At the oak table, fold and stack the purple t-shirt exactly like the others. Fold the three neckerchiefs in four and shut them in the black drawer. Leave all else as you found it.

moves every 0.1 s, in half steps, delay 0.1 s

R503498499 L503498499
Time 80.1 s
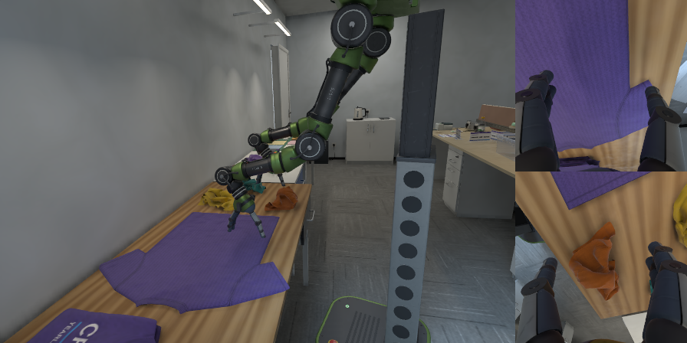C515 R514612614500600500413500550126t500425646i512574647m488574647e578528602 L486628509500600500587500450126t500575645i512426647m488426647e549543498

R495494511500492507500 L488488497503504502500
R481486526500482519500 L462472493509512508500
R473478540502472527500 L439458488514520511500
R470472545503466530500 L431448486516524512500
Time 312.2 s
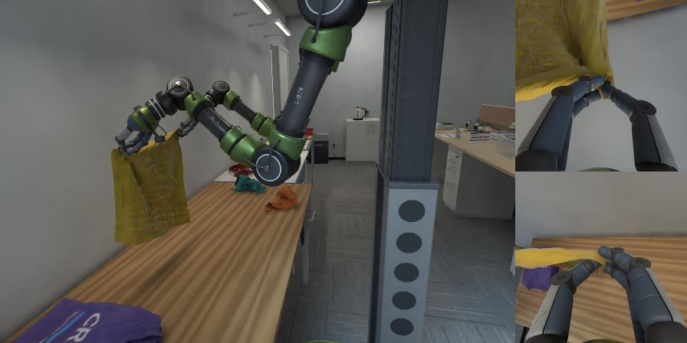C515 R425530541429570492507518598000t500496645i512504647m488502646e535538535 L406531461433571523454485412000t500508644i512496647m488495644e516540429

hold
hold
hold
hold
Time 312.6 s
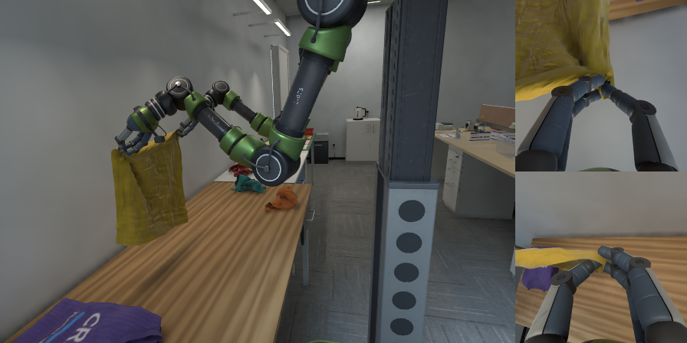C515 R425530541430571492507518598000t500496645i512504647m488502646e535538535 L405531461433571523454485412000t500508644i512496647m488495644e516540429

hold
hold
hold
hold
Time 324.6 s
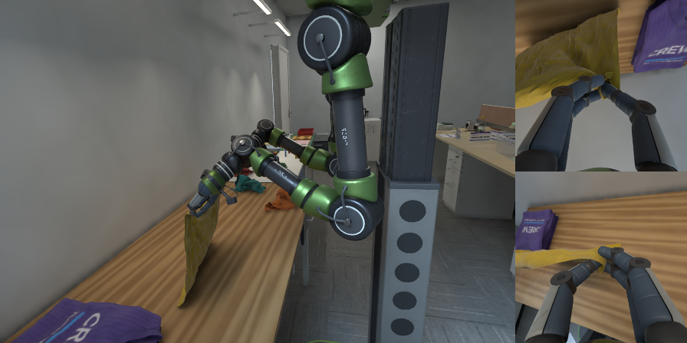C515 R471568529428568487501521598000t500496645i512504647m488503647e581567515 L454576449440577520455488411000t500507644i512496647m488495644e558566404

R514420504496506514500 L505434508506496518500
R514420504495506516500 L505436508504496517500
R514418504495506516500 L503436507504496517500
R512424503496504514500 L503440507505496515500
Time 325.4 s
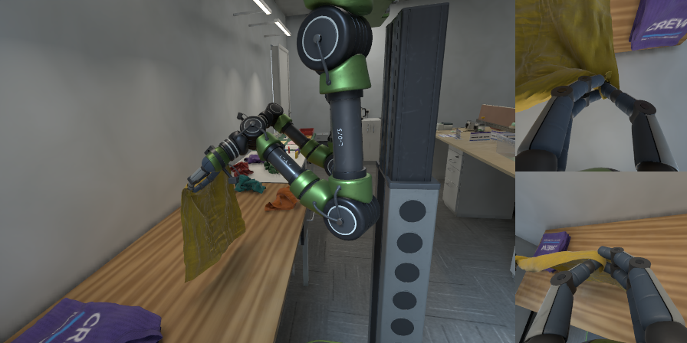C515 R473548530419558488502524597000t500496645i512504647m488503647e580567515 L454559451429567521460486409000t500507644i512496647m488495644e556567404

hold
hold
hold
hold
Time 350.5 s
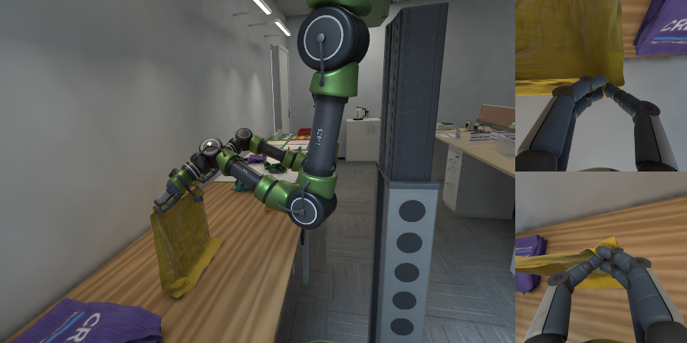C515 R441580534428569498518522596000t500494644i512503646m488503646e562567524 L422580460433573516467491406000t500512644i512498646m488498646e533566422

R445558513500502493500 L445558513500498493500
R443556512500504493500 L445558513500498493500
R445558513501504491500 L445558513500498493500
R445558513501504491500 L443556512501498494500
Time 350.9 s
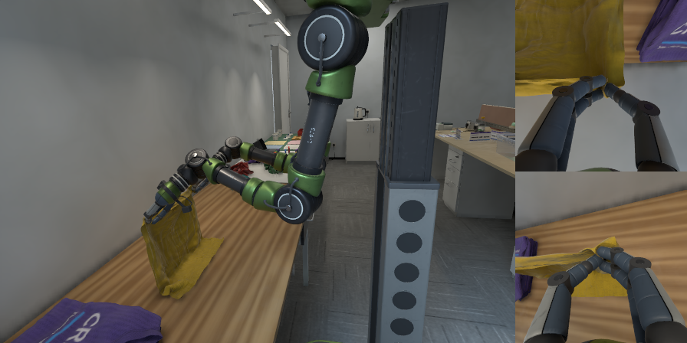C515 R431591536431572499521521595000t500494644i512503646m488503646e553565526 L412591462437576515468492406000t500512644i512498646m488498646e525564426

R444558515501504491500 L443556512500498493500
R442556513500504493500 L442556513501498491500
R442556513500504493500 L445558513
R443556512500504493500 L445558513500498493500
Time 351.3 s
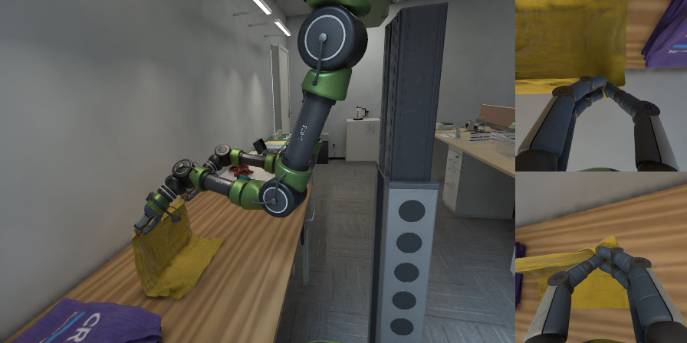C515 R421601539435576501524520595000t500494644i512503646m488503646e543562529 L402601464440579514469494405000t500512644i512498646m488498646e515560431

R448554512501504491500 L448554512500498493500
R464536508 L464536508
hold
R497502501500500500500 L498504499
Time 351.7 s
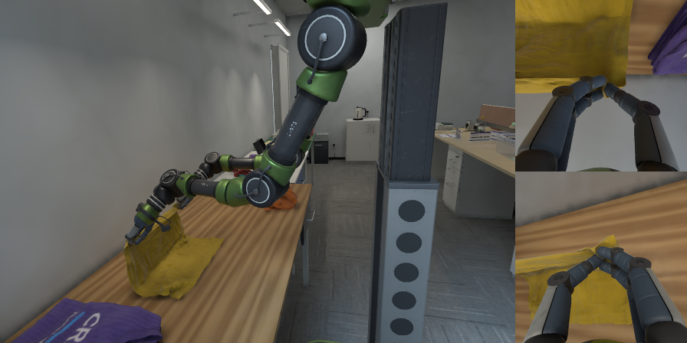C515 R412610541439579502527519594000t500494644i512503646m488503646e534558531 L394610467443581514470495405000t500512644i512498646m488498646e507555434

hold
L504498498
R503498499
hold
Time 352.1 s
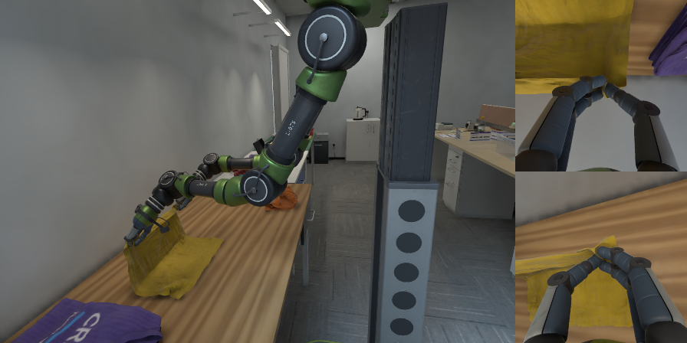C515 R412610541438579502527519595000t500494644i512503646m488503646e534558531 L394610466443581514470495405000t500512644i512498646m488498646e507555434

hold
hold
hold
hold
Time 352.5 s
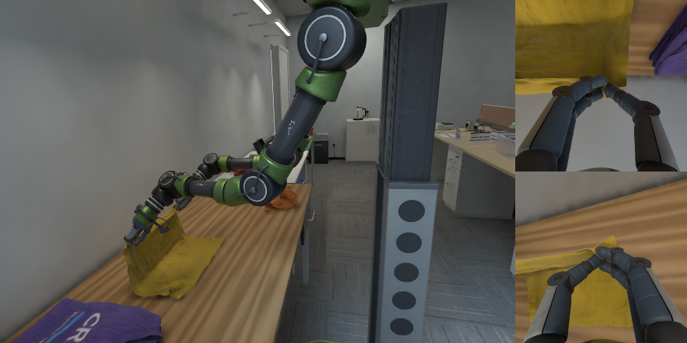C515 R412610541438579502527519595000t500494644i512503646m488503646e534558531 L394610467443581514470495405000t500512644i512498646m488498646e507555434

hold
hold
R521504492500500493500 L521504492500500493500
R541508488500498486500 L541508488498498487500
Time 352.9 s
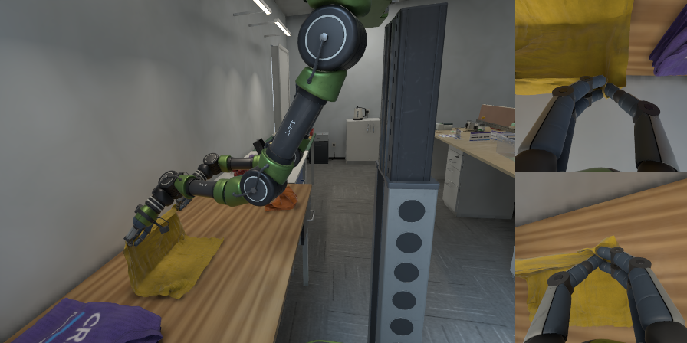C515 R412610541439579502527519595000t500494644i512503646m488503646e534558531 L394610466443581514470495405000t500512644i512498646m488498646e507555434

R557514481501498479500 L557514481497498482500
R561514481502496478500 L559514480497498479500
R559516480500496477500 L559516480497498479500
R558520482500496477500 L558518482497496479500
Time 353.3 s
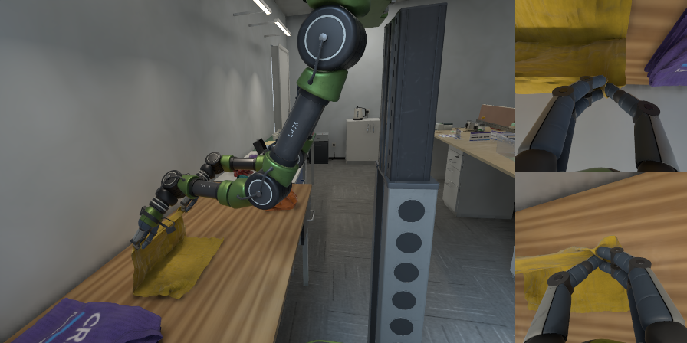C515 R421613538448585501527515595000t500494644i512503646m488503646e539560530 L403613464452587512470496405000t500512644i512498646m488498646e511558432

R557522481500498477500 L557524481495496478500
R556526483500498477500 L556526483495496478500
R554528482500496477500 L554530482497498479500
R553530483499496478500 L554532482496498481500
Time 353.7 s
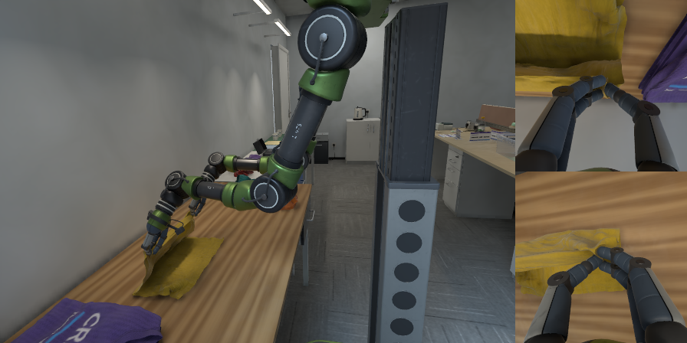C515 R431617535460592500528512595000t500494644i512503646m488503646e542562528 L413617461463592509472498404000t500512644i512498646m488497646e514559431

R551534482501496479500 L551536482497498479500
R550538484500498477500 L547538485497498479500
R546542484500496477500 L546542484497496479500
R544544485500496477500 L544544485497496479500
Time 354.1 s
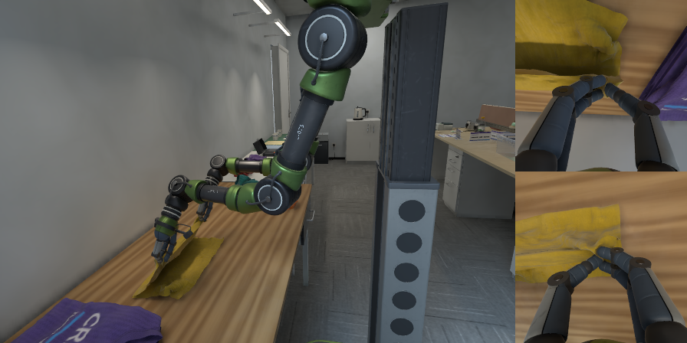C515 R440623532472596500527508596000t500494644i512504646m488503646e543562527 L421623458474596506473499404000t500512644i512498646m488497646e516560430

R542546486502496478500 L543548484495496478500
R539548487502498478500 L541548488494498480500
R536550487500498477500 L538550488496498481500
R535552489499498478500 L537552490497498479500
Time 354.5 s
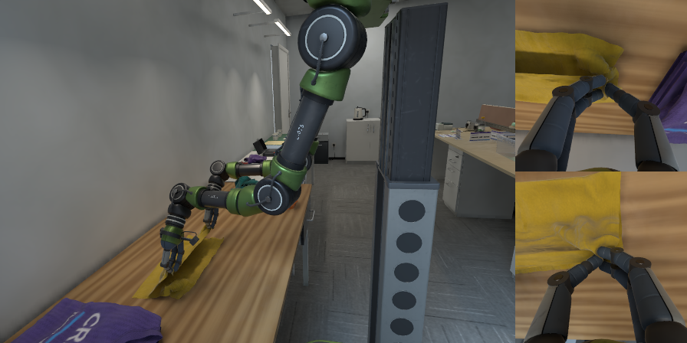C515 R447632530485599500526504597000t500494644i512504646m488503646e542562527 L429632455486599503475499403000t500512644i512498646m488497646e515560430

R534554491499496478500 L535552489497496479500
R531552491501496479500 L532550490496496481500
R520536494501498484500 L523534493497498486500
L512518496
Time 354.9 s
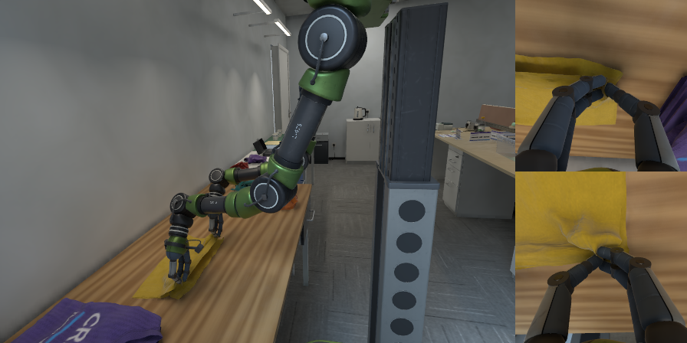C515 R452641528498600500524501597000t500494644i512504646m488503646e538560527 L435641454498600500476500403000t500512644i512498646m488497646e512558431

hold
hold
hold
hold
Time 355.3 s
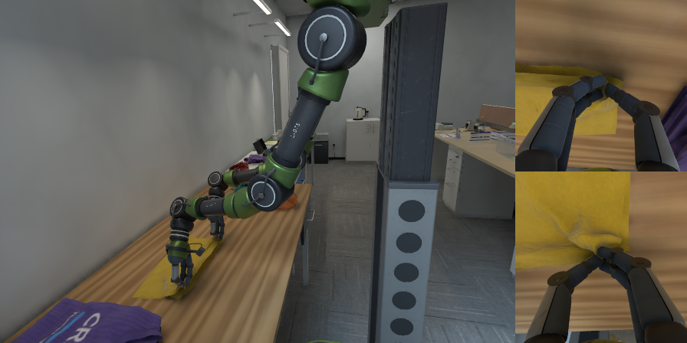C515 R453642528501600500524500597000t500494644i512504646m488503646e538560527 L435642454500600500476500403000t500512644i512498646m488497646e512558432

hold
hold
R500498500
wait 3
R502506501 L502504501
R503512502502498501500 L503512502
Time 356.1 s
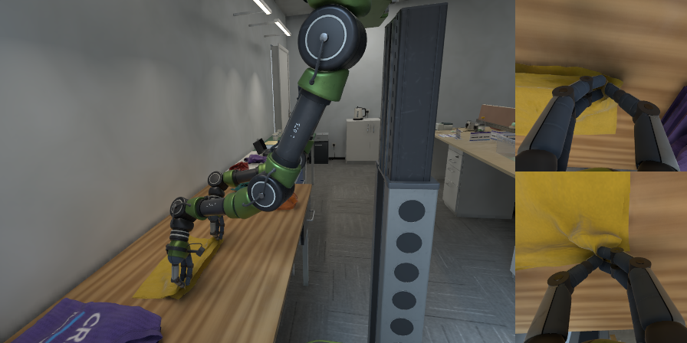C515 R453642528501600500524500597000t500494644i512504646m488503646e537560527 L435642453500600500476500403000t500512644i512498646m488497646e511558432

R505518503 L502516504
R505518503 L505518503
R504518505 L502518504
R504518505 L503518502
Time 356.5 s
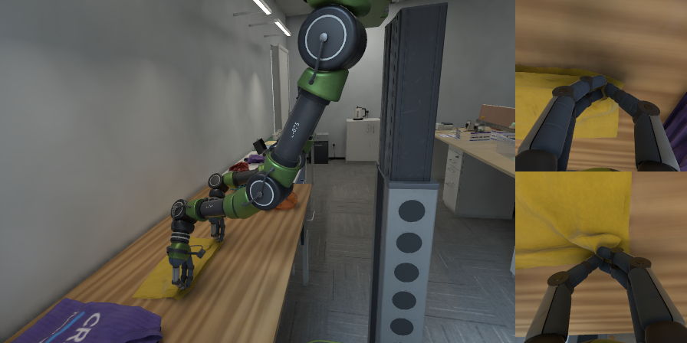C515 R453645528500600500523500597000t500494644i512504646m488503646e537560528 L436645454500600500476500403000t500512644i512498646m488497646e510557433

L503512502
hold
R503500499
hold
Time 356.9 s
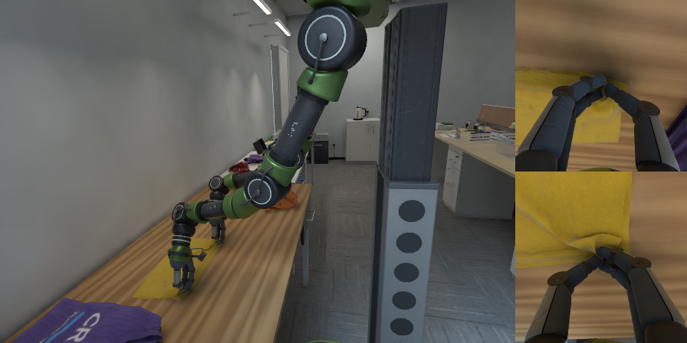C515 R453648529500600500523500597000t500494644i512504646m488503646e536559528 L436648455500600500476500403000t500512644i512498646m488497646e509557433

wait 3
R501500498
hold
R503500499
R503500499 L501500498
R502502501
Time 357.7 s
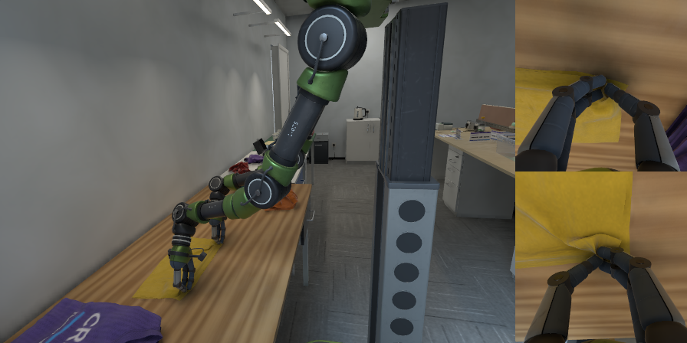C515 R453648529500600500523500597000t500494644i512504646m488503646e536559528 L436648455500600500476500403000t500512644i512498646m488497646e509557433

hold
hold
R503500499
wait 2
Rt500518490i500487493m500488493 Lt500482491i500512493m500513493
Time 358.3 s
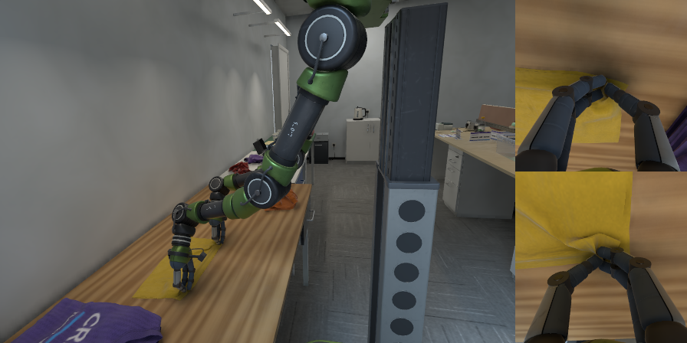C515 R453648529500600500523500597000t500494644i512504646m488503646e536559528 L436648455500600500476500403000t500512644i512498646m488497646e509557433

R502500504t500503496i500501497m500502498 L500500496t500495497i500498498m500499498
R503500507t500485501i500516500m500516501 L500500493t500510500i500482500m500483500
R504498509t500483501i500522501m500522501 L499498490t500517502i500478501m500478501
R505498508t500479502i500521501m500521501 L499498490t500518502i500478501m500478501
R505498508t500488501i500512501m500512501 L501498491t500509501i500488501m500488500
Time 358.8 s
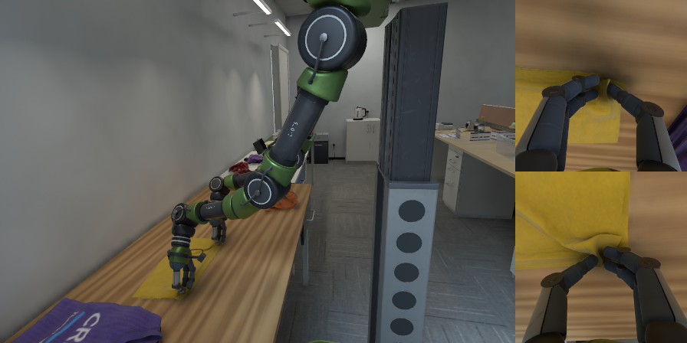C515 R454648530500600500523500597022t500480645i512520646m488519646e536559529 L435648454500600500476500403025t500523645i512481646m488481647e509557433

R503498507 L501498491m500495500
R503498507i500501500 L501498491
R503498507 L499498490
R505500508 L499500490
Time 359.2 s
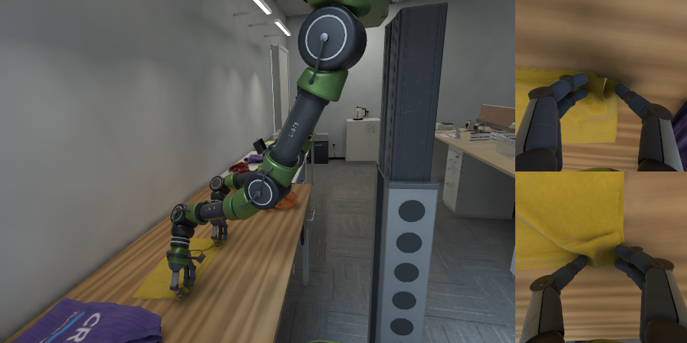C515 R454648531500600500523500597038t500472646i512527647m488527647e536559529 L435648452500600500476500403038t500528645i512473647m488473647e510557432

R505500508 L499500490
R505502508 L499500490
R503500507 L500500493
R502500504 L500500496
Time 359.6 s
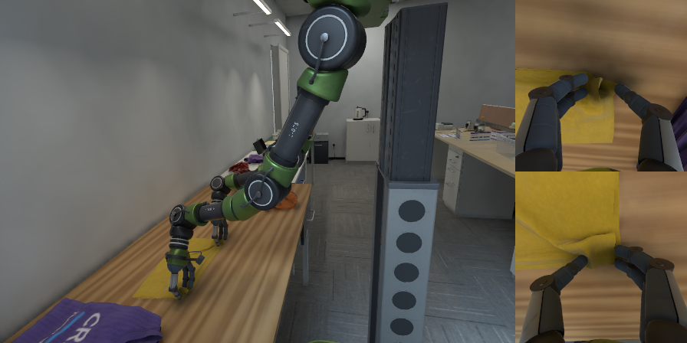C515 R454649533500600500523500597038t500472646i512527646m488527647e536559529 L435648451500600500476500403038t500528645i512473647m488473647e510557432

hold
R502500501 L501500498
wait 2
Rt500501500
hold
R503496499501500503500 L503494499
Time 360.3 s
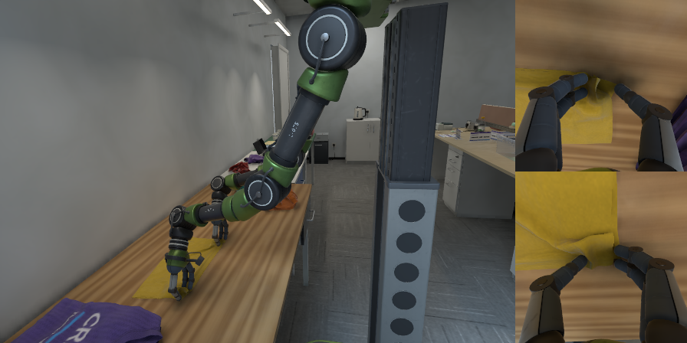C515 R454649533500600500523500597038t500471646i512527646m488527647e536559530 L435648450500600500476500403038t500528645i512473647m488473647e509557432

R503476499501500506500 L503474499503502502500
R504452498502500508500 L504450498507506504500
R507434497503500511500 L508434495510506506500
R509428496504500512500 L513428494509508508500
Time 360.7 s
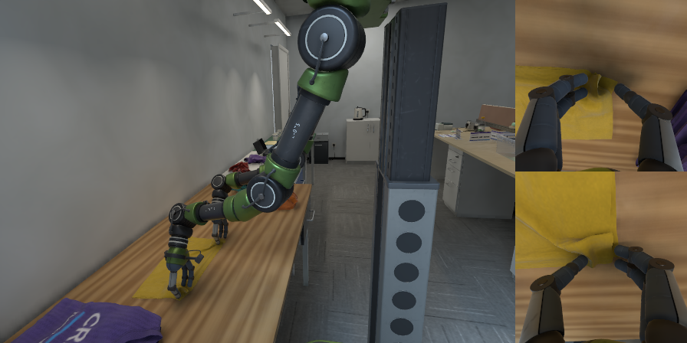C515 R454644533497600501523500597038t500472646i512527646m488527647e541561528 L434644450499600502475502403038t500528645i512473647m488473647e515560429

R514428497504500512500 L518428494509508508500
R515428498503500511500 L522428495509508508500
R520430498502500513500 L526430495510508506500
R523432498502500513500 L529432495510508506500
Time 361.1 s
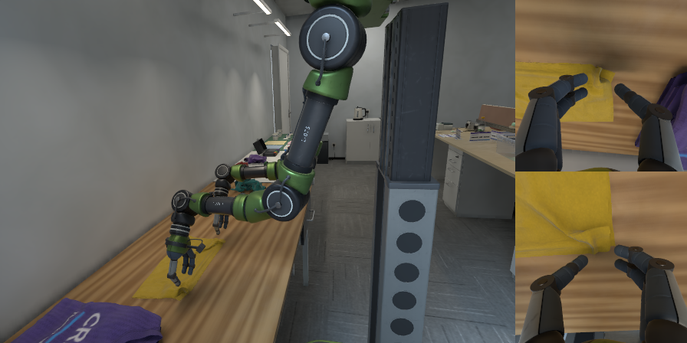C515 R456632533490599503523500597038t500472646i512527646m488527647e550564526 L437631450494599508470506405038t500528645i512473647m488473647e524564424

R525432497503500514500 L534434495508508505500
R526432495504500512500 L536434494508508505500
R529432495504500512500 L541434495510508506500
R532432494503500511500 L542436493509508508500
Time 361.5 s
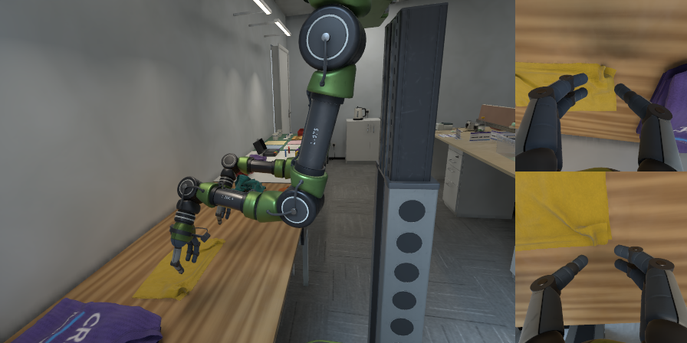C515 R460621533482598505523500597038t500472646i512527646m488527647e559566524 L443620449491599514465510407038t500528645i512473647m488473647e533566419

R534432495503500511500 L542436493509506508500
R531436496503500511500 L542440493508506505500
R523456498502500508500 L531456496507504504500
hold
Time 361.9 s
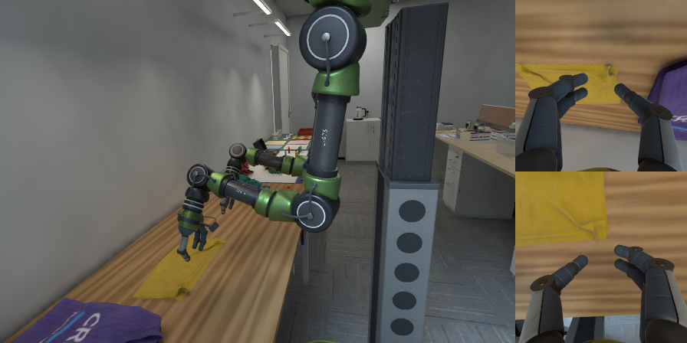C515 R465609532475597506524500597038t500472646i512527646m488527647e566567522 L449609448488597520461514409038t500528645i512473647m488473647e540567416

hold
hold
hold
R503498499
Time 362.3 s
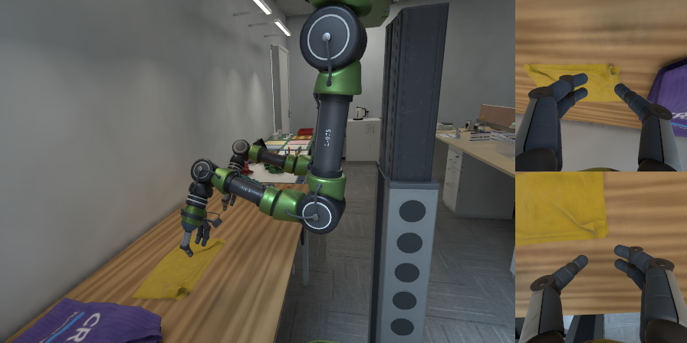C515 R466608532474596506524500597038t500472646i512527646m488527647e566567522 L450608448487597521461514409038t500528645i512473647m488473647e541567415

hold
B499497498
B496491495
B494484492
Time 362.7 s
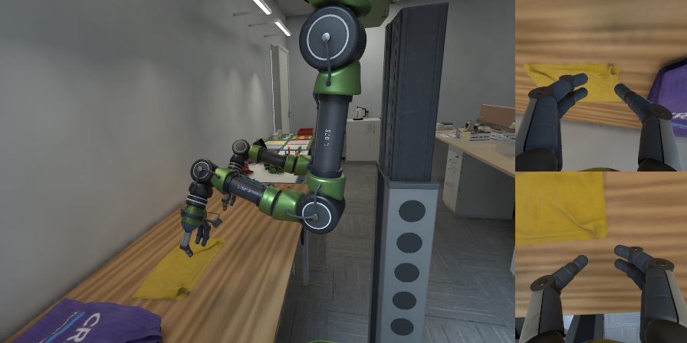C515 R466608532474596507524500597038t500472646i512527646m488527647e568567523 L451608449487597521460515409038t500528645i512473647m488473647e542567417

B491477489
B489471485
B486465482
B484460480
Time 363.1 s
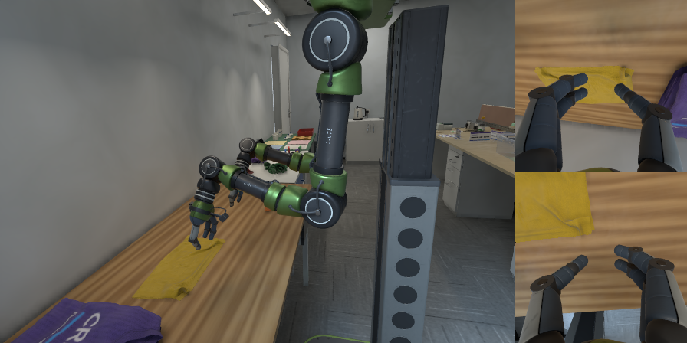C515 R476608546475596508528500596038t500472646i512527646m488527647e578567534 L457608463488597522457514411038t500528645i512473647m488473647e547567429

B481455477
B480451474
B478446472
B476442470
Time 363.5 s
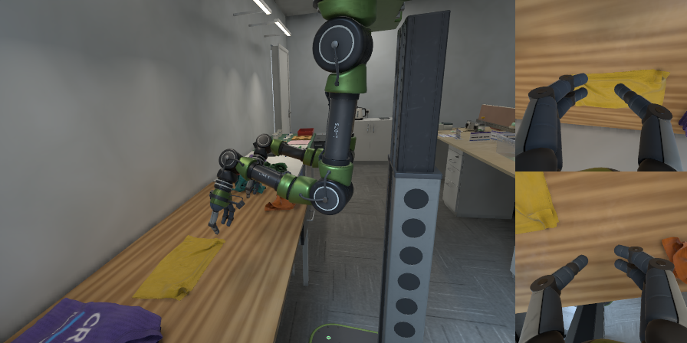C515 R495608571475596509534500594038t500472646i512527646m488527647e597567552 L470608489490597522451514414038t500528645i512473647m488473647e559567450

B474439468
B473437467
B473435466
B472434465
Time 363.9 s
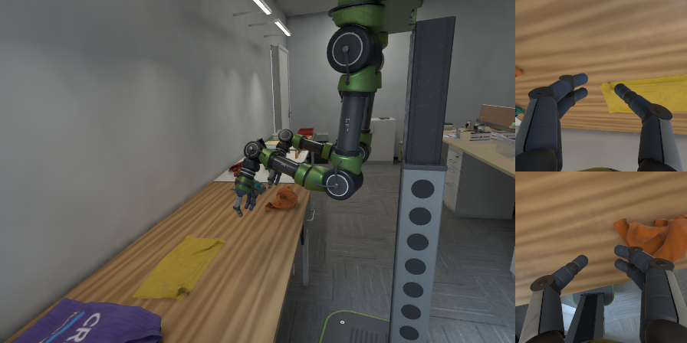C515 R524608602476596512543500590038t500472646i512527646m488527647e624567573 L491608523492597523443514419038t500528645i512473647m488473647e576567475

B472433465
B472433465
B472433465
B472434466
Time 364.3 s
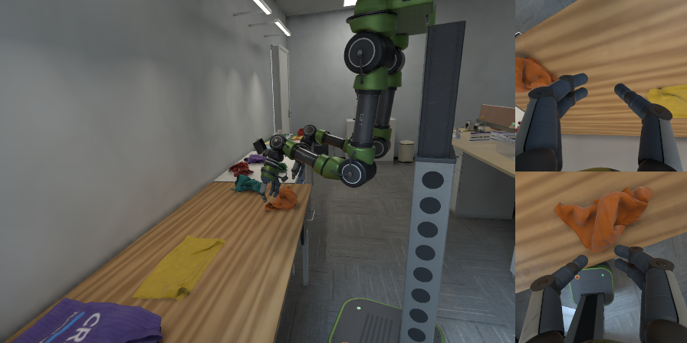C515 R558608632478596514553500585038t500472646i512527646m488527647e655567593 L517608557494597524434514426038t500528645i512473647m488473647e596567501

B473436467
B475439468
B476442470
B477445472
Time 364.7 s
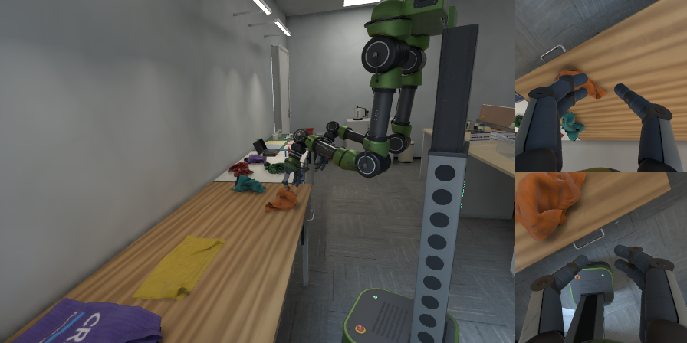C515 R593608657479596516561500579038t500472646i512527646m488527647e685567608 L545608586496597524427514433038t500528645i512473647m488473647e617567522

B479449474
B481454476
B484460478
B486465481
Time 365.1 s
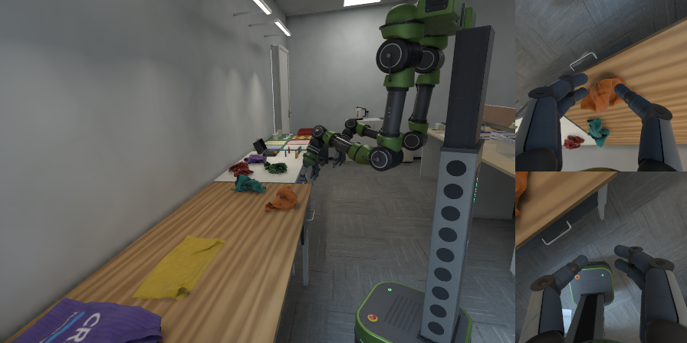C515 R622608674480596518567500575038t500472646i512527646m488527647e708567618 L569608607498597524422514438038t500528645i512473647m488473647e635567537

B488470485
B490476488
B493483491
B496490494
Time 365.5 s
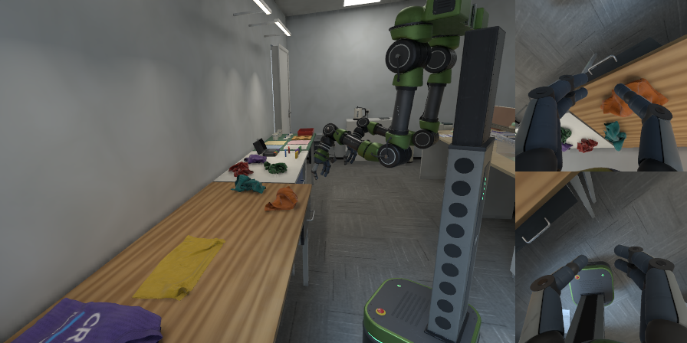C515 R639608682481596518570500572038t500472646i512527646m488527647e721567622 L583608618499597524420514442038t500528645i512473647m488473647e644567544

hold
hold
hold
hold
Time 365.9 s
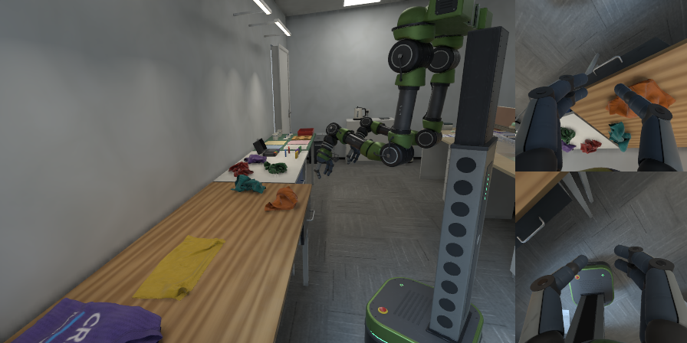C515 R641608683481596519570500571038t500472646i512527646m488527647e722567622 L584608619500597524419514443038t500528645i512473647m488473647e645567544

hold
hold
hold
hold
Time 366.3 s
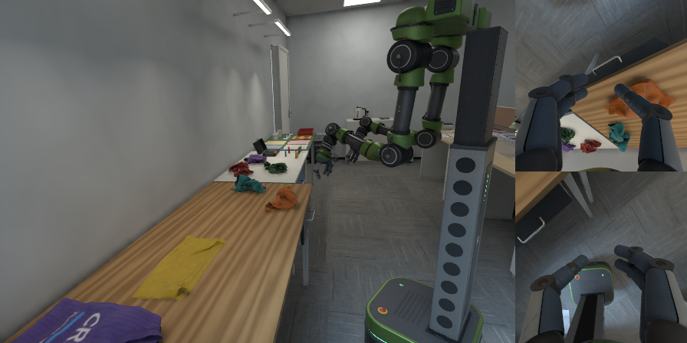C515 R641608683481596519570500571038t500472646i512527646m488527647e722567622 L585608619500597525419514443038t500528645i512473647m488473647e645567544

hold
hold
R501502498 L501502498
R501512498e499512502 L501510498e499512502
